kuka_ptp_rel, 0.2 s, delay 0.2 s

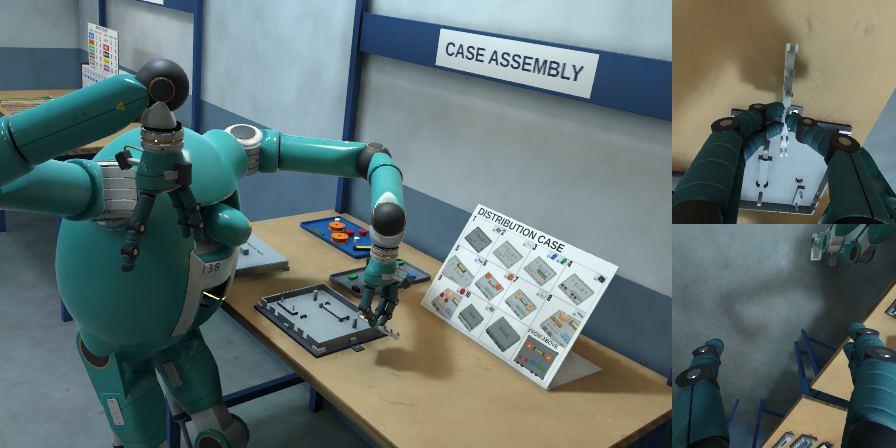R joints 119 110 -70 113 122 -115 -53, 295 -397 383, 1 0 -100, 0 100 0, 126, tips 0 -75 146, 12 74 147, -12 74 147. L joints 92 50 -78 98 -91 82 -45, 474 118 82, 0 0 -100, -37 -93 0, 1, tips 0 10 145, 12 -8 147, -12 -8 147. Torso joints 468. Base. Camera 880 -1152 780, -36 87 -34, 91 41 9

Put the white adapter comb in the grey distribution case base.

R: PTP_REL {A1 0.59, A2 0.27, A3 0.55, A4 1.02, A5 0.71, A6 -0.36, A7 1.16}
L: PTP_REL {A1 -0.11, A2 0.99, A3 0.14, A4 1.54, A5 -0.13, A6 -0.19, A7 0.58}
L: GRIP(0.0)
SET_base({forward 1.4, left -1.4, turn_left -0.04})
